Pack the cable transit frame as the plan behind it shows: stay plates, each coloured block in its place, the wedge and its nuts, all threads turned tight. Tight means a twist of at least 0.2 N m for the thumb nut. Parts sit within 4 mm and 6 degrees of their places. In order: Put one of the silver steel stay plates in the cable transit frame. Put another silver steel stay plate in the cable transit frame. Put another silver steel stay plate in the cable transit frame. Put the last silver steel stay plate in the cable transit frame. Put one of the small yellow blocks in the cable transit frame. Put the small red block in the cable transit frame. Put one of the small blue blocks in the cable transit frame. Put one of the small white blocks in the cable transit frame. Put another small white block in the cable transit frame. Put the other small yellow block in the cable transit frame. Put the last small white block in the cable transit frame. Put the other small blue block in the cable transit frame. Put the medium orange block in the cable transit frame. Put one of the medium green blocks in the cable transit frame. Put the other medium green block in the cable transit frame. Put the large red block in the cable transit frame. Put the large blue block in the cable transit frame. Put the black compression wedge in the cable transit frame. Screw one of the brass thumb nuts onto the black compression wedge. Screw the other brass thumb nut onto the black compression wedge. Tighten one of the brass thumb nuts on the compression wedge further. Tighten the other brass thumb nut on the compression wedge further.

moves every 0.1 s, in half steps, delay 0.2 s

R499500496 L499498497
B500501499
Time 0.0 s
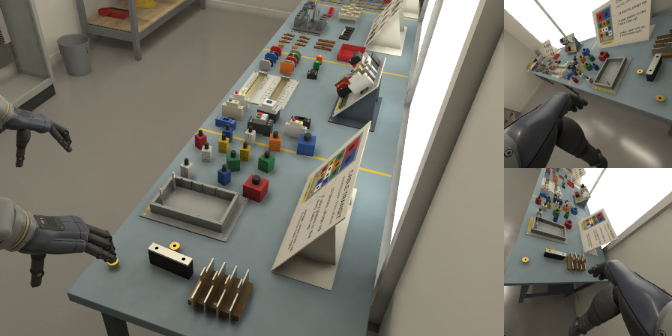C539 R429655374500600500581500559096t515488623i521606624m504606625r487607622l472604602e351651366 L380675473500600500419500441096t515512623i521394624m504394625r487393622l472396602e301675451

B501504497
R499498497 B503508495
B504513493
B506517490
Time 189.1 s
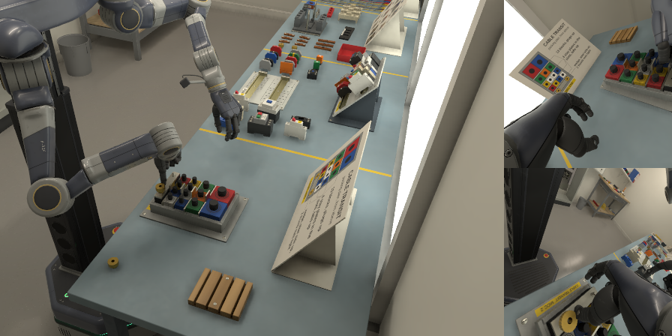C539 R446716505500600500483500599055t513517624i524587625m506587625r491541566l478539560e389686447 L490707548499600499436500577036t514478624i524428626m506428626r490460566l479461559e460642645

R468500488t505490500
R465500502t509495501
R472500518t511500501
R481498527t511504501
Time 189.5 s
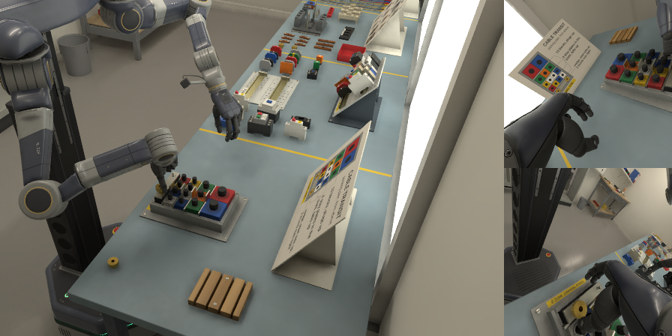C539 R443717501501600500483501599072t505499623i524587625m506587625r491541566l478539560e383687447 L489706548499600499436500577036t514478624i524428626m506428626r490460566l479461559e460641645

R495498532t507508501
R508500531t501510500
R520500522t497510500
R526500510t494509500
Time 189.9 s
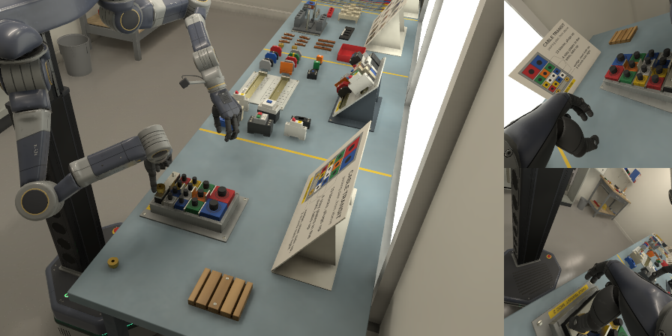C539 R440717505500600499483501599073t522499624i524587625m506587625r491541566l478539560e384689448 L489706547500600499436500577036t514478624i524428626m506428626r490460566l479461559e460641645

R529500496t489507500
R526502482t490501500
R515502471t489497500
R500500466t492492501
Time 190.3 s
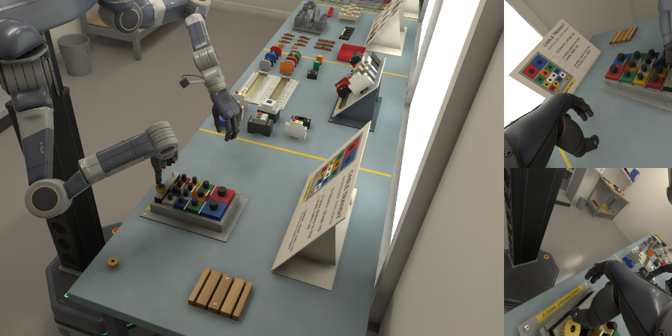C539 R445716507500600500483500599057t520515624i524587625m506587625r491541566l478539560e389687448 L489706548499600499436500577036t514478624i524428626m506428626r490460566l479461559e460641645

R486500469t496489501
R475502476t501488501
R468502488t506490500
R465500502t511494501
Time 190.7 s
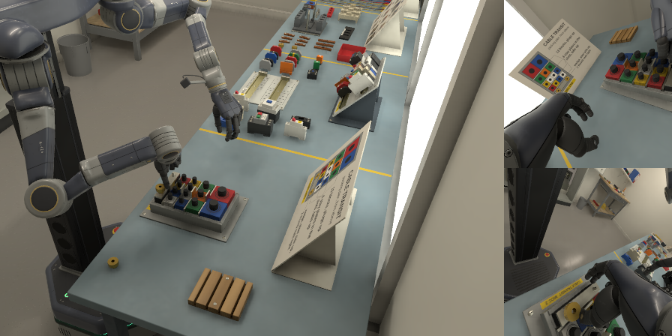C539 R446717502501600500483500599061t505511624i524587625m506587625r491541566l478539560e386687447 L490707548499600499436500577036t514478624i524428626m506428626r490460566l479461559e460641645

R471498515t513500501e484504503
R478498526t513506501
R493500531t508511501
R508500531t503511500
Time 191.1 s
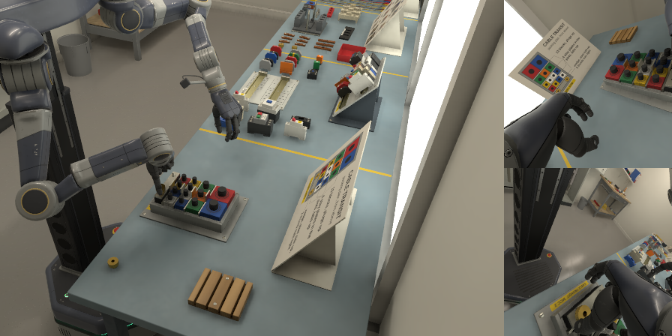C539 R440717502500600499483501599076t515496624i524587625m506587625r491541566l478539560e382688448 L489706547499600499436500577036t514478624i524428626m506428626r490460566l479461559e460641645

R520498520t498509500
R527500508t495507500
R528500493t493503500
R522500480t491499500
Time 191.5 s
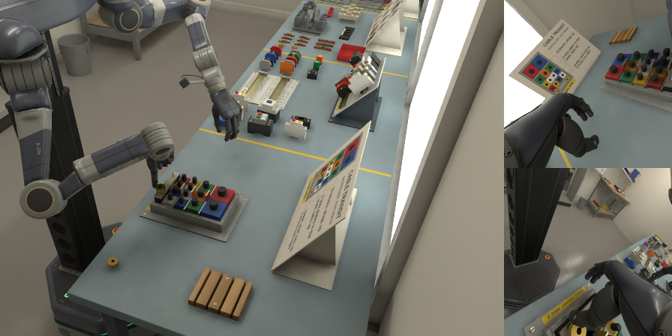C539 R442717508500600499483500599062t524509624i524587625m506587625r491541566l478539560e387688449 L489706548499600499436500577036t514478624i524428626m506428626r490460566l479461559e460641645

R512500473t491495500
R502502467t493491500
R486502467t497488501
R477502475t501486501
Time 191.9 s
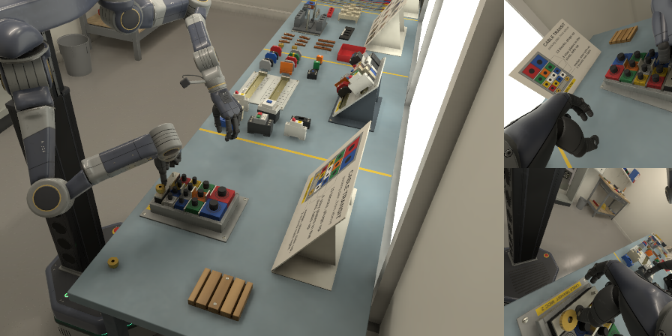C539 R447717504500600500483500599055t511517623i524587625m506587625r491541566l478539560e388687448 L489706548499600499436500577036t514478624i524428626m506428626r490460566l479461559e460641645

R478500484t506489501
Rt511494501
Rt511498500
Rt508502500
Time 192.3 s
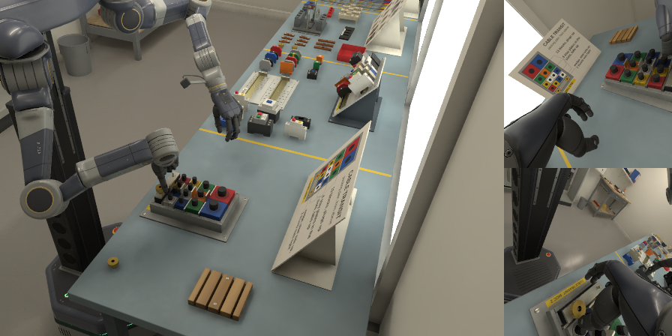C539 R444717500500600500483500599070t508502624i524587625m506587625r491541566l478539560e385687447 L489706548499600499436500577036t514478624i524428626m506428626r490460566l479461559e460641645

R497500501t506504500
R497500501t503506500
R488500504t502507500
R476500508t500508501
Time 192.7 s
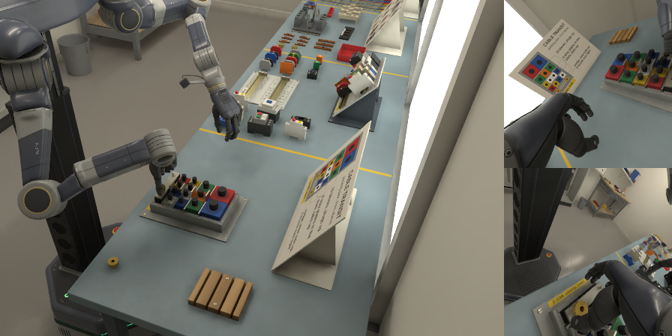C539 R444717500500600500483500599072t518500624i524587625m506587625r491541566l478539560e385687447 L489706548499600499436500577036t514478624i524428626m506428626r490460566l479461559e460641645

R474500518t500508501
R481498527t499509501
R496498528t497508500
R509500527t496505500e522496499
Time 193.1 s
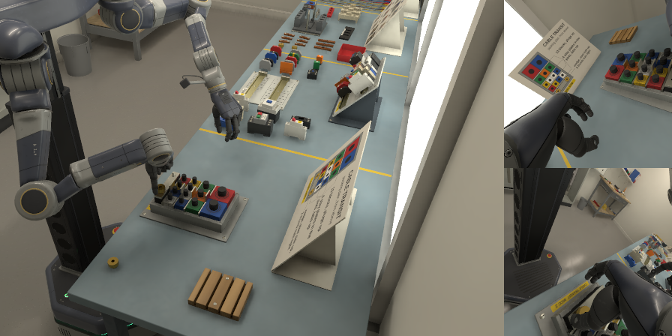C539 R440717502500600500483500599068t520504625i524587625m506587625r491541566l478539560e382689449 L489706547499600499436500577036t514478624i524428626m506428626r490460566l479461559e460641645

R521500518e527492495
R525500507t494500500
R524500494t495498499
R521500484t496496499
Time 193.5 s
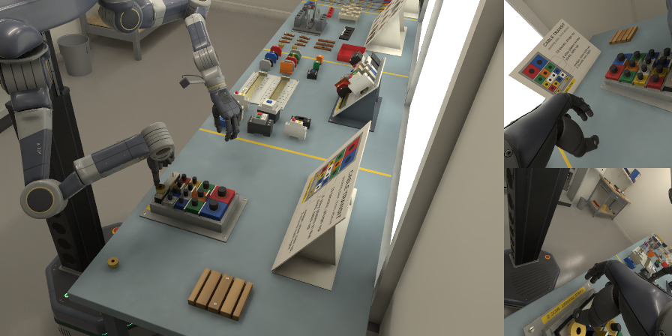C539 R443717508500600499483501599059t517513625i524587625m506587625r491541566l478539560e387688449 L489706548499600499436500577036t514478624i524428626m506428626r490460566l479461559e460641645

R511500474t497493499
R500500470t499491500
R488500470t502489500
R475500476t504490501
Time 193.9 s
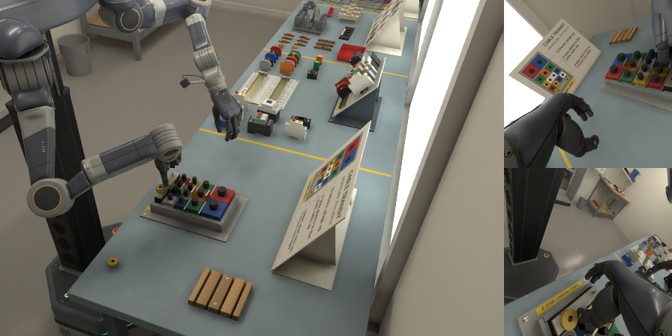C539 R447717505500600500483500599058t511514623i524587625m506587625r491541566l478539560e388687448 L489706548499600499436500577036t514478624i524428626m506428626r490460566l479461559e460641645

R466500488t508492501
R465498502t510497501
R470498517t510502501
R480500527t507506501
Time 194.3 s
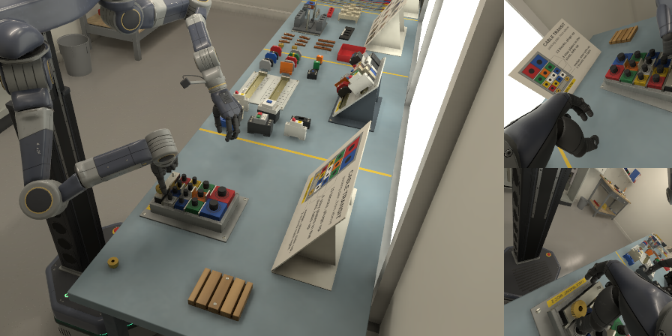C539 R443717500501600500483501599073t510499624i524587625m506587625r491541566l478539560e383688448 L489706548499600499436500577036t514478624i524428626m506428626r490460566l479461559e460641645

R493500530t503508501
R507500528t500509500
R518500520t497508500
R527500508t494505500
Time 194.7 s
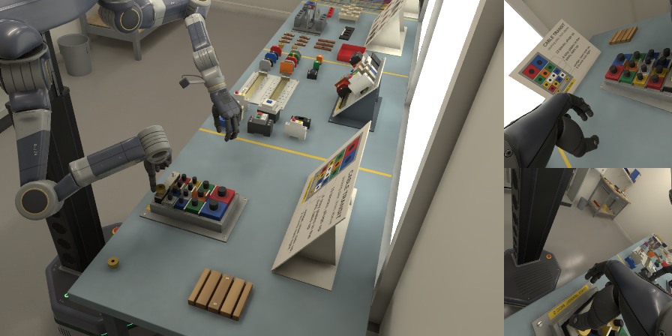C539 R440717506500600500483500599069t522503625i524587625m506587625r491541566l478539560e383689450 L489706548500600499436500577036t514478624i524428626m506428626r490460566l479461559e460641645

R527498495t492502500
R523500483t491499500
R514500473t492495499
R502500467t494492499e492492486
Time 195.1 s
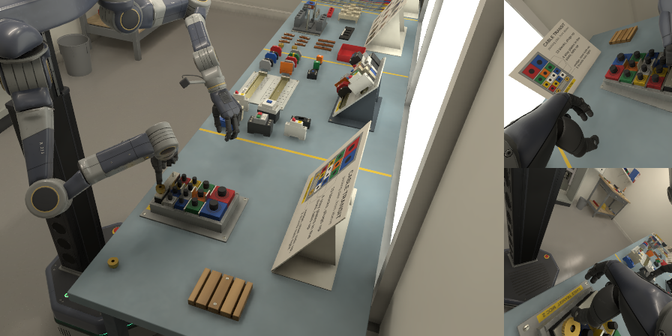C539 R445717507500600500483500599057t519514624i524587625m506587625r491541566l478539560e389688449 L489706548499600499436500577036t514478624i524428626m506428626r490460566l479461559e460641645

R489500466t497489500e481496487
R478502473t501487500e475502493
R479502482t506487501
Rt511490501
